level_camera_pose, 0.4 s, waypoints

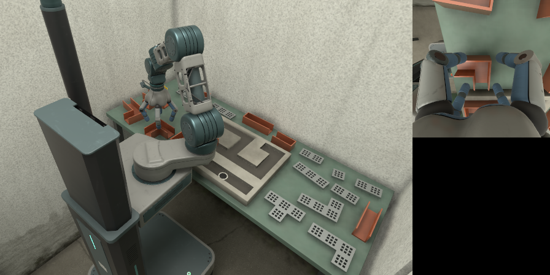R -166 787 1015, 0 100 0, 100 0 7, 88, tips 0 -53 157, 54 0 157, 0 54 158, -53 0 158. Base. Camera 857, 4 66 75, 100 -6 0
R459697504500600500600500507088t500500500i500500500m500500500r500500500 B500500500

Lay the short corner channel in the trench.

R459704504500600500600500508089
